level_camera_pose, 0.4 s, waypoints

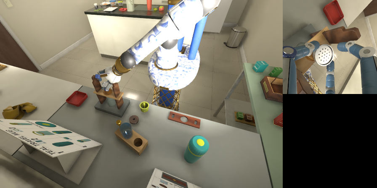R -235 470 534, -67 70 25, 0 -33 94, 44, tips 0 -32 146, 22 13 145, -27 18 147. Base. Camera 679, -4 73 68, 100 5 0
R441617384433570525500467594044t500500500i500500500m500500500 B500500500

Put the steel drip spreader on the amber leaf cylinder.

R441620383434571524500467594030t500506499m505492498
